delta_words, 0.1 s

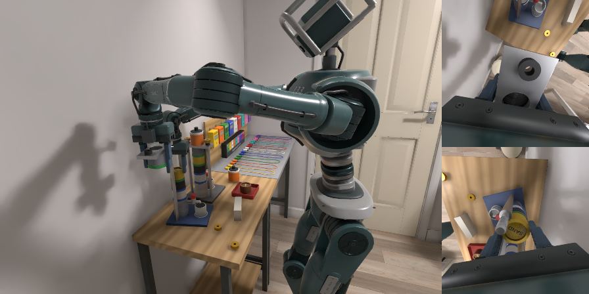R -199 392 929, -1 100 1, -99 -1 14, 55. L -202 269 693, 0 100 0, 99 0 -14, 58. Base. Camera 608, -2 31 95, 100 5 0

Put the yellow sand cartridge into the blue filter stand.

R down 11 away 2 tipaway 0 close 14 L left 1 close 18 B500500500
